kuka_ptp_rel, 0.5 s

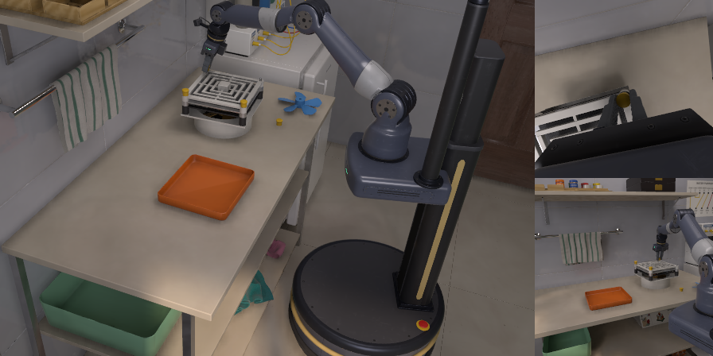R joints 28 63 35 1 66 -17, 683 -329 160, 26 -12 -96, -20 -98 7, 22. Torso joints 501. Base. Camera 401 1614 1087, 1 -81 -58, -100 -6 7

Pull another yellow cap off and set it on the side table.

PTP_REL {A1 1.24, A2 0.55, A3 -1.70, A4 3.81, A5 2.02, A6 -1.58}
GRIP(0.1)
